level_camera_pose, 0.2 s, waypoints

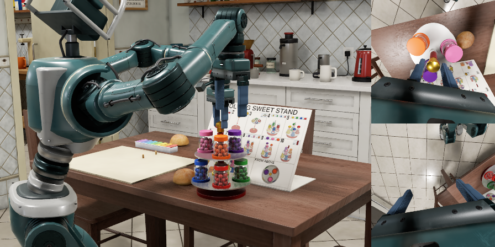R 105 205 1289, -1 100 0, -37 0 93, 110. L 110 334 1776, 1 100 0, -43 0 90, 41. Base. Camera 575, 0 18 98, 100 2 0
R526551572499600500463500593110 L528584694501600500457500590041 B500500500

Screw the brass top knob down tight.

L527584694501600500420500560041
